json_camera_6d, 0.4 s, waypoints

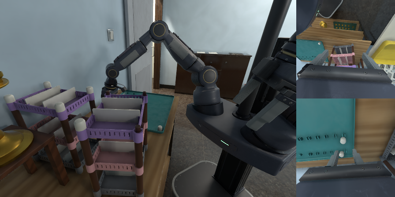R -241 44 848, -22 86 46, -28 39 -88, 44. L 236 27 336, -40 77 50, -29 42 -86, 110. Base. Camera 1273, 0 -90 -43
{"right": {"position": [-0.241, 0.044, 0.848], "rotation": [0.935, 0.320, -0.155, -0.280, 0.394, -0.876], "gripper": 0.044}, "left": {"position": [0.236, 0.027, 0.336], "rotation": [0.872, 0.487, -0.057, -0.289, 0.417, -0.862], "gripper": 0.110}, "base": [0.000, 0.000, 0.000]}

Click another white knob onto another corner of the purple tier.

{"right": {"position": [-0.238, 0.112, 0.887], "rotation": [0.936, 0.311, -0.164, -0.289, 0.416, -0.862], "gripper": 0.044}, "left": {"position": [0.235, 0.027, 0.336], "rotation": [0.872, 0.487, -0.057, -0.289, 0.417, -0.862], "gripper": 0.110}, "base": [0.000, 0.000, 0.000]}
